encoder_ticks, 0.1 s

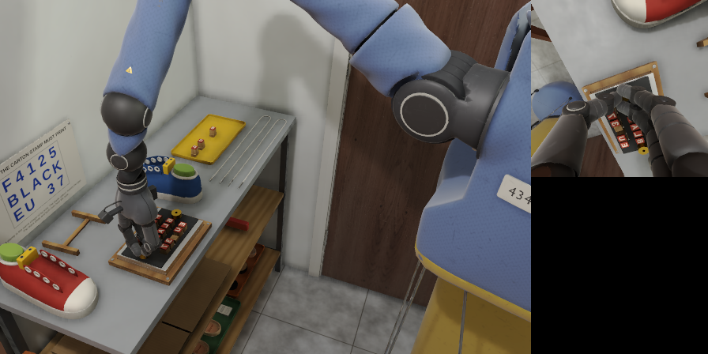R joints -8 124 -37 121 -35 9 -146, 412 -708 888, 0 -1 -100, -13 -99 1, 0, tips 0 -7 177, 15 5 177, -15 6 177. Torso joints 687. Base. Camera 856 -39 1670, -64 -47 -60, -61 80 2
1961,3462,1625,3426,1644,2149,388,0,0,-7,177,15,5,177,-15,6,177,687,0,0,2048

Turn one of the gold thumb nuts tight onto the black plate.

1978,3437,1634,3418,1609,2148,671,0,0,-6,176,15,5,178,-15,5,178,686,0,0,2048
